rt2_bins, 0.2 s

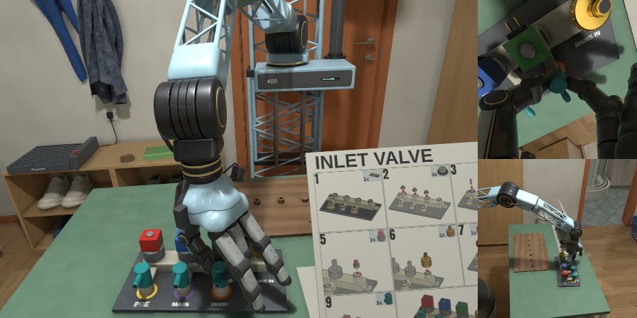R 926 -156 66, 3 5 -100, 49 87 6, 19, tips 0 -22 175, 30 108 170, 0 20 177, -30 95 176. Base. Camera 1335 -63 458, -90 -10 -42, -9 99 -6

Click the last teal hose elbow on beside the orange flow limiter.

0 128 128 127 128 128 128 248 128 128 128 128 128 128 128 128 128 128 128 128 128 128 128
